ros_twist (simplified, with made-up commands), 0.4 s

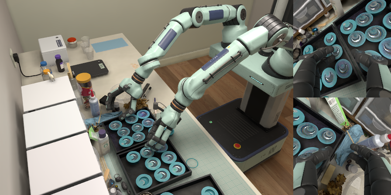R 943 -35 814, 64 -3 -77, 33 -89 31, 51, tips 0 -41 178, 15 33 178, -15 33 178. L 895 208 812, 62 -6 -78, -45 -84 -29, 49, tips 0 38 177, 15 -33 178, -15 -33 178. Camera 1255 816 1625, -38 -67 -63, -87 50 -1

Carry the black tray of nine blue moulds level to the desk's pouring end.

right_twist: {linear: {x: -0.039, y: 0.001, z: 0.111}, angular: {x: -0.01, y: 0.02, z: -0.02}}
right_gripper: {position: 0.035}
right_thumb: {thumb_x: 0.000, thumb_y: 0.011, thumb_z: -0.005}
right_index: {index_x: 0.000, index_y: 0.000, index_z: 0.000}
right_middle: {middle_x: 0.000, middle_y: 0.000, middle_z: 0.000}
left_twist: {linear: {x: -0.039, y: 0.000, z: 0.106}, angular: {x: -0.02, y: 0.03, z: -0.01}}
left_gripper: {position: 0.033}
left_thumb: {thumb_x: 0.000, thumb_y: -0.005, thumb_z: -0.002}
left_index: {index_x: 0.000, index_y: 0.000, index_z: 0.000}
left_middle: {middle_x: 0.000, middle_y: 0.000, middle_z: 0.000}
